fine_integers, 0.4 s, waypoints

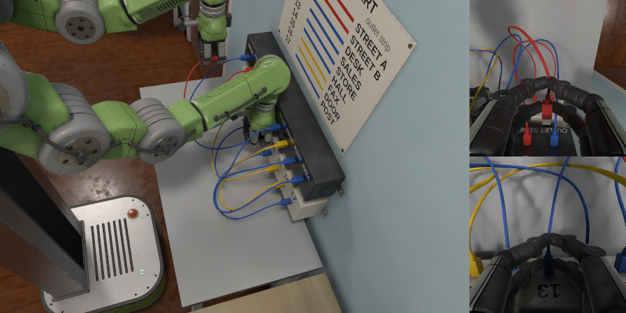R 556 -12 117, -1 0 -100, 2 100 0, 0, tips 18 -2 146, 18 7 146, -18 12 145, -18 -11 145. L 471 181 257, 1 0 -100, 1 100 0, 0, tips 19 4 146, 18 -5 146, -18 -12 146, -18 11 146. Base. Camera 257 -530 925, 23 49 -84, 95 -29 10
55605,-1191,11650,-328,-31323,-29,0,1850,-152,14580,1842,721,14635,-1842,1208,14526,-1842,-1087,14535,47113,18138,25747,138,31351,53,0,1863,399,14615,1842,-526,14624,-1842,-1184,14587,-1842,1112,14617,0,0,0

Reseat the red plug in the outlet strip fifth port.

55377,-1170,11569,-307,-31301,-27,0,1876,2896,12394,1842,-3557,11236,-1842,-3000,11526,-1842,3044,11508,47146,18149,25742,138,31354,70,23,1864,-2735,12314,1842,3772,11131,-1842,3123,11431,-1842,-3264,11362,18,1,1
